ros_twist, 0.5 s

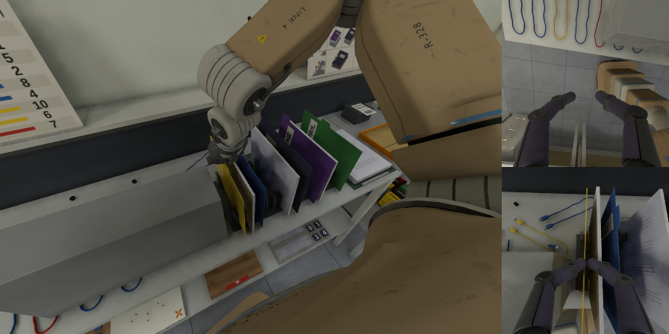R 436 -219 235, 49 -12 -86, -22 -98 1, 1, tips 0 -7 144, 0 10 146. L 318 410 347, 0 0 -100, 0 -100 0, 30, tips 0 24 146, 0 -23 147. Base. Head -37 46. Camera 83 -47 605, 56 -41 -72, -60 -80 0

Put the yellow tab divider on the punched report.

right_twist: {linear: {x: 0.000, y: 0.001, z: 0.000}, angular: {x: 0.00, y: 0.00, z: 0.00}}
right_gripper: {position: 0.007}
right_thumb: {thumb_x: 0.000, thumb_y: -0.007, thumb_z: 0.003}
right_index: {index_x: 0.000, index_y: 0.002, index_z: 0.001}
left_twist: {linear: {x: 0.001, y: 0.001, z: -0.001}, angular: {x: 0.00, y: 0.00, z: 0.00}}
left_gripper: {position: 0.030}
left_thumb: {thumb_x: 0.000, thumb_y: 0.000, thumb_z: 0.000}
left_index: {index_x: 0.000, index_y: 0.000, index_z: 0.000}
cmd_vel: {linear: {x: 0.000, y: 0.000}, angular: {z: 0.000}}
head: {pan: 0.00, tilt: 0.00}
